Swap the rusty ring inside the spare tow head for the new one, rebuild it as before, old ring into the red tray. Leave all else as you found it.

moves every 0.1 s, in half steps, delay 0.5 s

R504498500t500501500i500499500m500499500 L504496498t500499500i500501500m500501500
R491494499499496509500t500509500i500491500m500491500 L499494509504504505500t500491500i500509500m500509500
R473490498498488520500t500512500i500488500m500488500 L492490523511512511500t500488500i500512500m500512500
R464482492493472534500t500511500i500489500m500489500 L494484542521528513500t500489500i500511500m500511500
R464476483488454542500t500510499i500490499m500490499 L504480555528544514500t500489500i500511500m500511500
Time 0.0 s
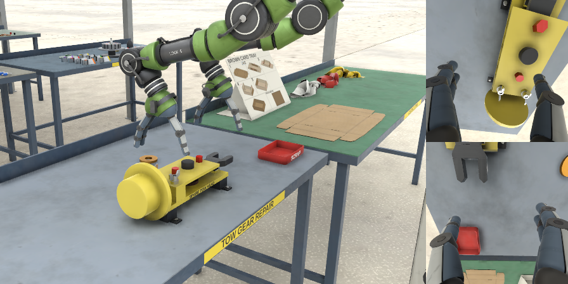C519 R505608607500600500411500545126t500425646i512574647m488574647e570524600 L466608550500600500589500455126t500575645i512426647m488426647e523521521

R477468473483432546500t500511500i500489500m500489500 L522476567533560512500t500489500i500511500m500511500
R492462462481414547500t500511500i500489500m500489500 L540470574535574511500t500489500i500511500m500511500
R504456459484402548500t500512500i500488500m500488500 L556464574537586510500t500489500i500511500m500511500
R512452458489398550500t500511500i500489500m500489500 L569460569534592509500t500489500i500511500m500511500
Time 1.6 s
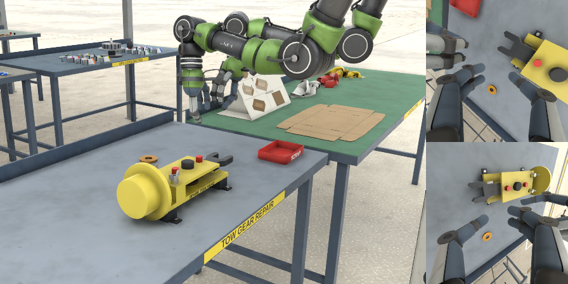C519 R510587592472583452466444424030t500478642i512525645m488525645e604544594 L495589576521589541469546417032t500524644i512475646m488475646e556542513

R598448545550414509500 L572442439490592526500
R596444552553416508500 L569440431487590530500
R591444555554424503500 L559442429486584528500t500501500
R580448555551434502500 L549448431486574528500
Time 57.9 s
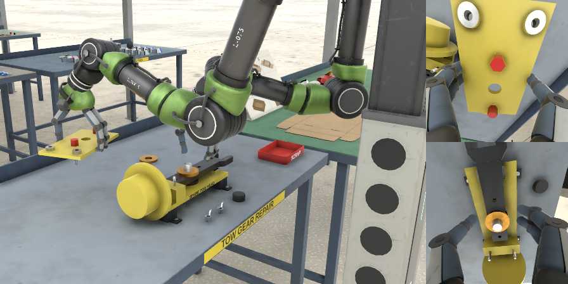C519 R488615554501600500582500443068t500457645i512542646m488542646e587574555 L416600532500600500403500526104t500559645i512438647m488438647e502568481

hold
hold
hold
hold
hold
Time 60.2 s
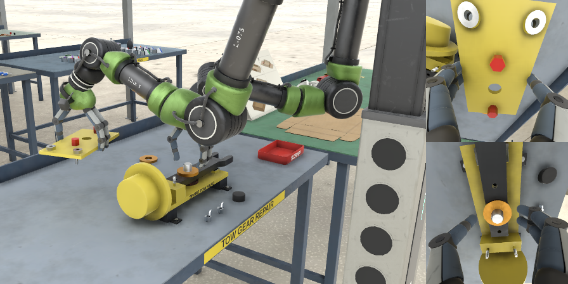C519 R484620549500600500583500445068t500457645i512542646m488542646e584573554 L416600533500600500403500526104t500559645i512438647m488438647e502568481

hold
Rt500504500i500496500m500496500
Rt500505500i500495500m500495500
Rt500505500m500495500
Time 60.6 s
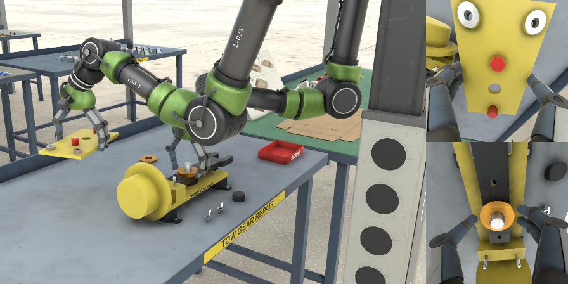C519 R484624549500600500583500445068t500457645i512542646m488542646e584573554 L416600533500600500403500526104t500559645i512438647m488438647e502568481

Rt500505500i500495500m500495500
Rt500505500i500495500m500495500
Rt500501500i500495500m500495500
Rt500499500i500495500m500495500
Rt500509498i500494499m500494499
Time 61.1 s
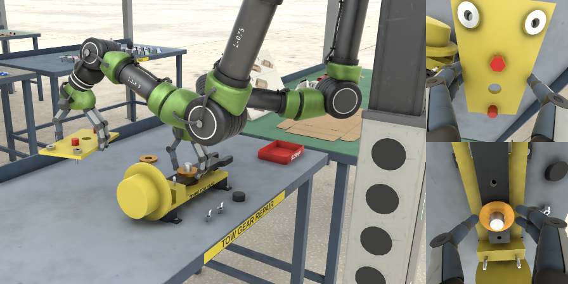C519 R484624549500600500583500445060t500461645i512538646m488538647e584573554 L416600533500600500403500526104t500559645i512438647m488438647e502568481

Rt500530491i500480495m500480495
Rt500546480i500468490m500467489
Rt500548476i500463486m500462486
Rt500547476i500461486m500460485
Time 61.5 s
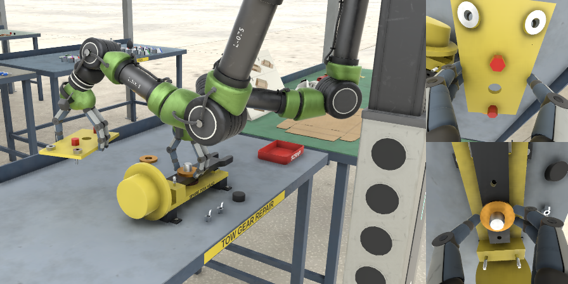C519 R484624549500600500583500445055t500462645i512534646m488534647e584573554 L416600533500600500403500526104t500559645i512438647m488438647e502568481

R503496498i500461485m500460484
R503486498t500546477
R503472498
R503460498
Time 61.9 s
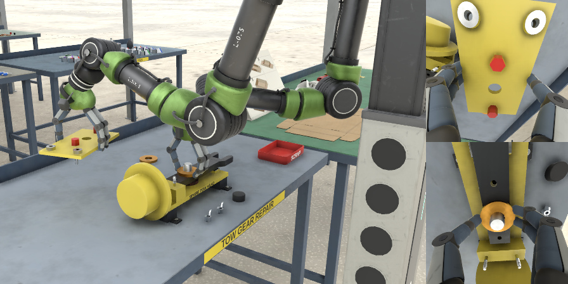C519 R484624549500600500583500445049t500467644i512533646m488534646e584573554 L416600533500600500403500526104t500559645i512438647m488438647e502568481

R503454498
R503450498
R505448497
R514452497
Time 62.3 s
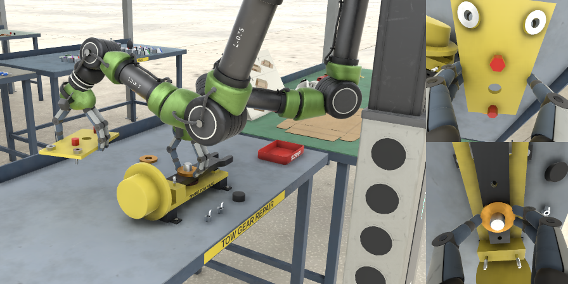C519 R484623549500600500583500445049t500467644i512532646m488534646e584573554 L416600533500600500403500526104t500559645i512438647m488438647e503568481

R528460496
R550472494
R573482490
R596492487
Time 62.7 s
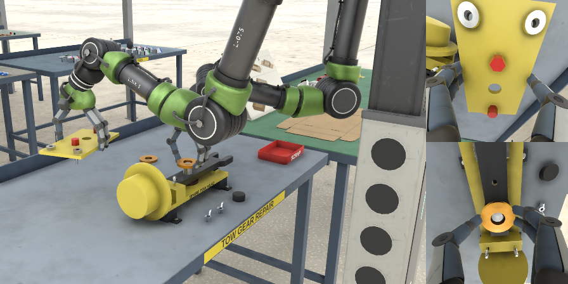C519 R484616549500600500583500445049t500467644i512532646m488534646e583573554 L416600533500600500403500526104t500559645i512438647m488438647e503568481

R615500483
R624510482
R624522482
R609542486
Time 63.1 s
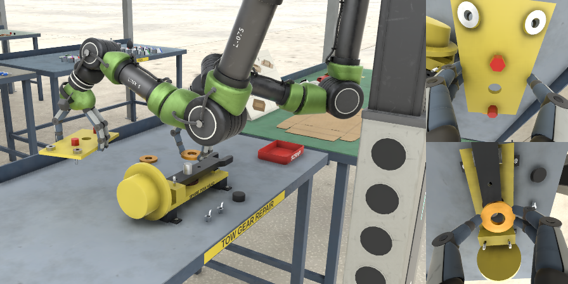C519 R489611548500600500583500445049t500467644i512532646m488534646e588574555 L416600533500600500403500526104t500559645i512438647m488438647e502568481

R590560488
R562580492
R538592494
R519588496
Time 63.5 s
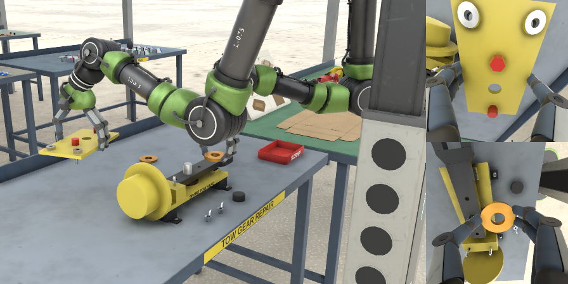C519 R507613545500600500583501445049t500467644i512532646m488534646e604572560 L416600533500600500403500526104t500559645i512438647m488438647e502568481

R508576498
R506558499
R504544500
R504526500
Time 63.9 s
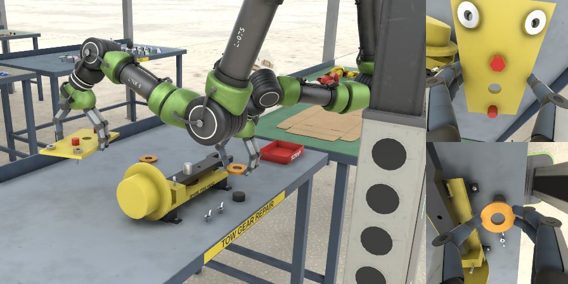C519 R519624543500600500583500445049t500467644i512532646m488534646e614570565 L416600533500600500403500526104t500559645i512438647m488438647e502568481

hold
hold
hold
hold
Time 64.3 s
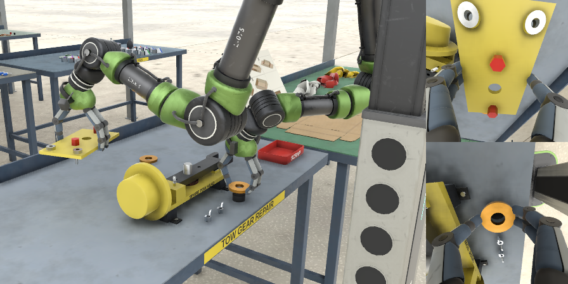C519 R519635543500600500583500445049t500467644i512532646m488534646e614570565 L416600533500600500403500526104t500559645i512438647m488438647e502568481

R502500499t500525493i500479495m500478495
Rt500501500i500499500m500499500
Rt500499500i500501500m500501500
Rt500498500i500503500m500502500
Rt500497500i500503500m500503500
Rt500497500i500503500m500503500
R504498500t500497500m500503500
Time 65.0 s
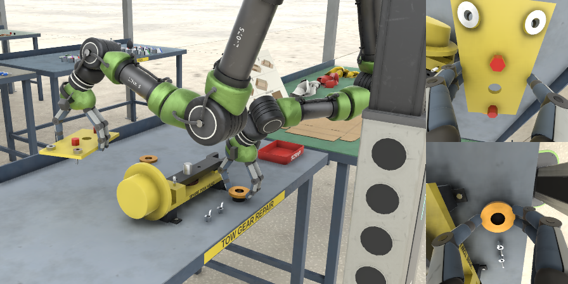C519 R519637543500600500583500445050t500466644i512533646m488534647e614570565 L416600533500600500403500526104t500559645i512438647m488438647e502568481

Ri500503500
Rt500498501
hold
R502490499
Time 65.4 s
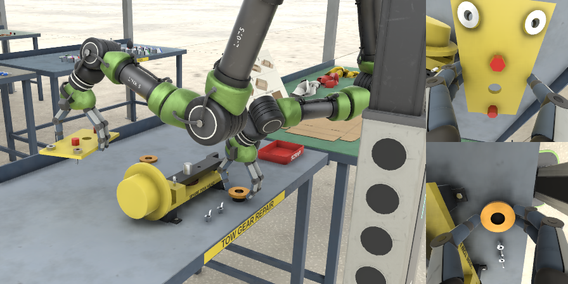C519 R519637543500600500583500445059t500462644i512537646m488538647e614570565 L416600533500600500403500526104t500559645i512438647m488438647e502568481

R502474499
R502446499
R500418500
R489404509
R468406521
R439424538
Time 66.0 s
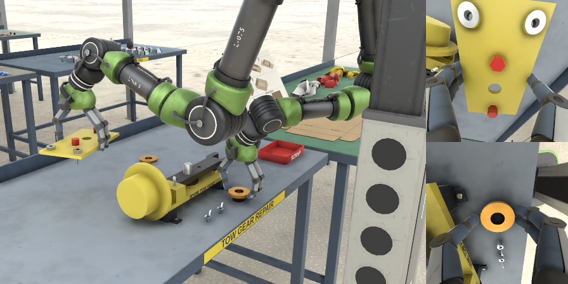C519 R519636543500600500583500445062t500460645i512539646m488539647e614570565 L416600533500600500403500526104t500559645i512438647m488438647e502568481

R413452554
R396476564
R391490567
R401496561
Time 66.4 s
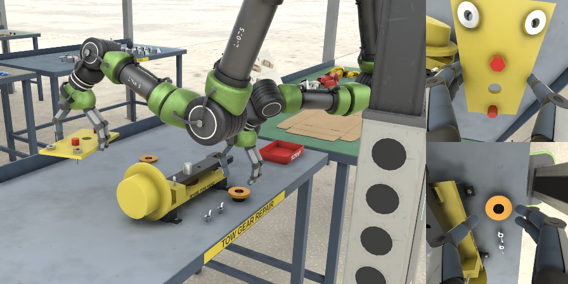C519 R517623545500600500583500445062t500460645i512539646m488539647e614570564 L416600533500600500403499526104t500559645i512438647m488438647e502568481

R425498550
R451498535
R476498518
hold
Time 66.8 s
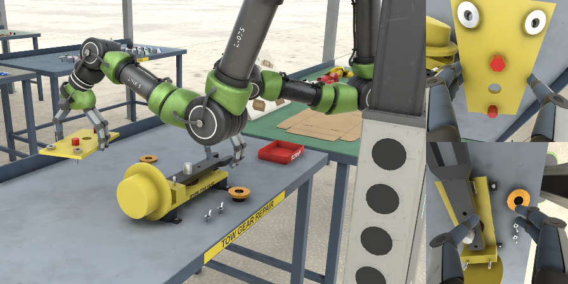C519 R502617553500600500583500445062t500460645i512539646m488539647e602573557 L416600533500600500403500526104t500559645i512438647m488438647e502568481

hold
hold
hold
hold
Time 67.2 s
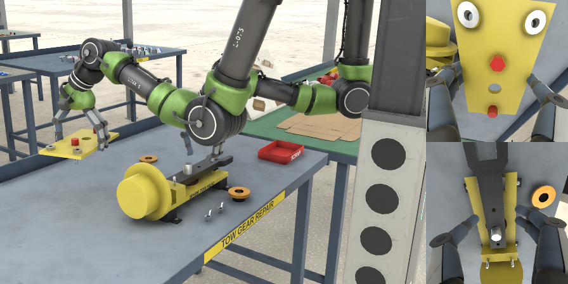C519 R492617560500600500583500445062t500460645i512539646m488539647e592573555 L416600533500600500403500526104t500559645i512438647m488438647e502568481

hold
R502512499
R502526499
R502540499
R503546498
R503548498
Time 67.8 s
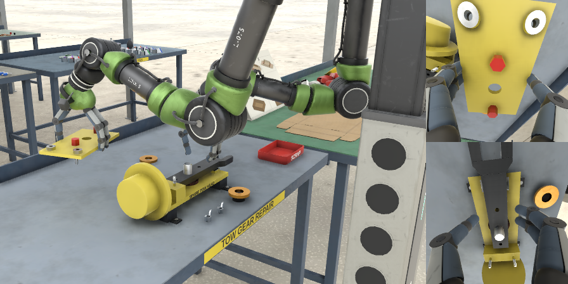C519 R491617560500600500583500445062t500460645i512539646m488539647e592574555 L416600533500600500403500526104t500559645i512438647m488438647e502568481

R503542498
R504528500
R504514500 Lm500548496
hold
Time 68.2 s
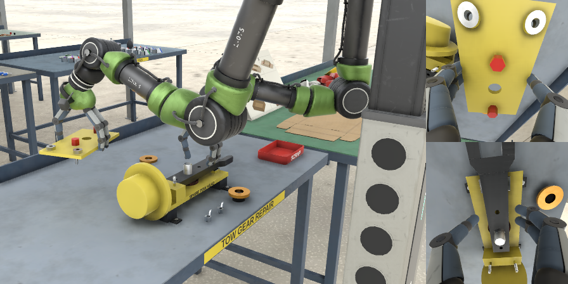C519 R491622560500600500583500445062t500460645i512539646m488539647e592574555 L416600533500600500403500526104t500559645i512438647m488438647e502568481

hold
hold
Rt500504500i500496500m500496500
Rt500505500i500495500m500495500
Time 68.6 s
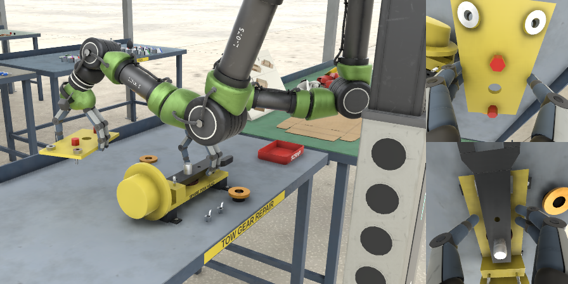C519 R491628560500600500583500445062t500460645i512539646m488539647e593573555 L416600533500600500403500526104t500559645i512438647m488438647e502568481

Rm500495500
Rt500505500i500495500m500495500
Rt500504500i500495500m500495500
Rt500505500i500495500m500495500
Rt500504500i500495500m500495500
Rt500504500i500495500m500495500
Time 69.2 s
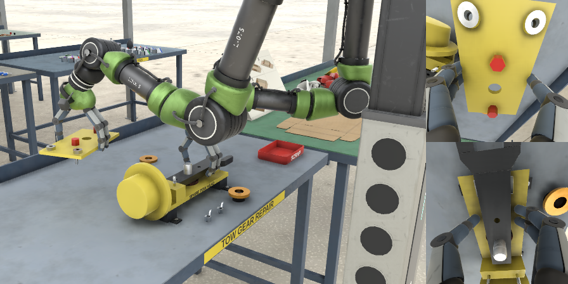C519 R491628560500600500583500445056t500463645i512536646m488536647e593573555 L416600533500600500403500526104t500559645i512438647m488438647e502568481

Rt500499500i500500501m500495500
Rt500509498i500493498m500493498
Rt500528490i500479493m500479493
Rt500543478i500466486m500466486
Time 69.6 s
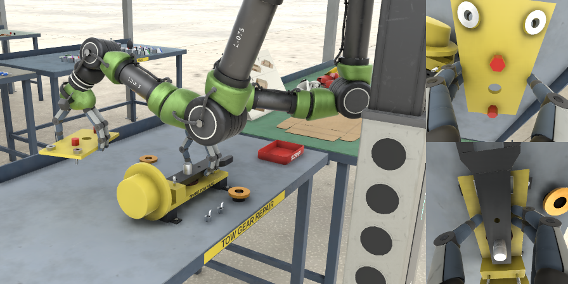C519 R491628560500600500583500445046t500468645i512531646m488531647e593573555 L416600533500600500403500526104t500559645i512438647m488438647e502568481

Rt500545474i500463484m500463484
Ri500462484m500462483
hold
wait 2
R502490499
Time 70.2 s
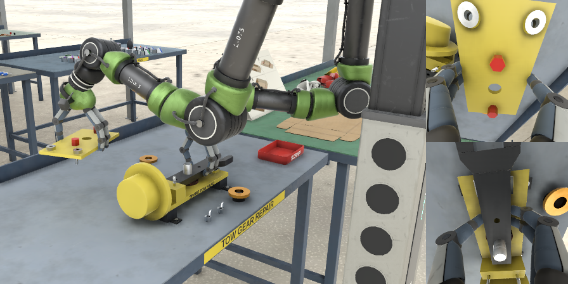C519 R491628560500600500583500445039t500472644i512528646m488528646e593574555 L416600533500600500403500526104t500559645i512438647m488438647e502568481

R502482499
R502472499
R502462499
R502454499
R502452499
R502454499
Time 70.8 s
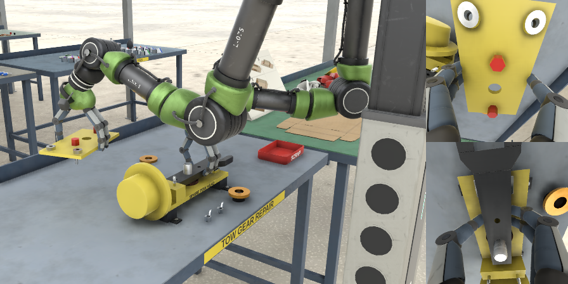C519 R491628560501600500583499445039t500472644i512528646m488528646e593574555 L416600533500600500403500526104t500559645i512438647m488438647e502568481

R502446499
R502446499
R502444499
R503448498
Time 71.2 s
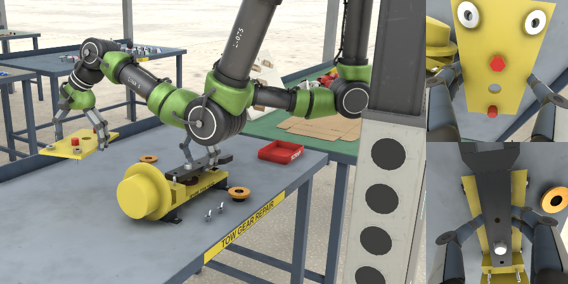C519 R491624560500600500583500445039t500472644i512528647m488528646e593574555 L416600533500600500403500526104t500559645i512438647m488438647e503568481

R503448498
R504460500
Rt500543476i500461482
R504484500500502500500
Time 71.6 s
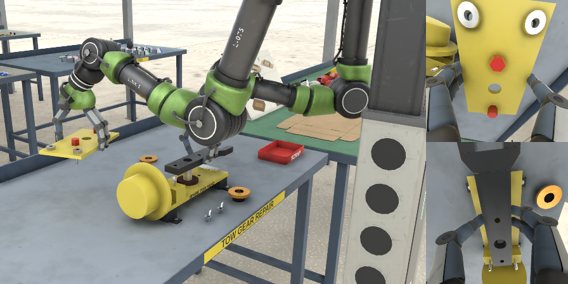C519 R491617560500600500583500445039t500472644i512528647m488528646e592574555 L416600533500600500403500526104t500559645i512438647m488438647e503568481

hold
hold
hold
hold
